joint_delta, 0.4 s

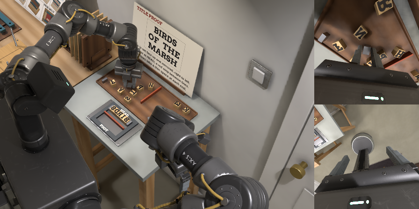R joints 132 31 -89 137 -77 40 -159, 343 -177 1259, 0 0 -100, 0 -100 0, 110. L joints 86 45 -121 75 -57 6 -10, 544 454 875, 0 0 -100, 74 -67 0, 27. Torso joints 834. Camera -18 -676 2347, 33 52 -79, 86 -51 1

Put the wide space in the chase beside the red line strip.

L501500500501499500500473
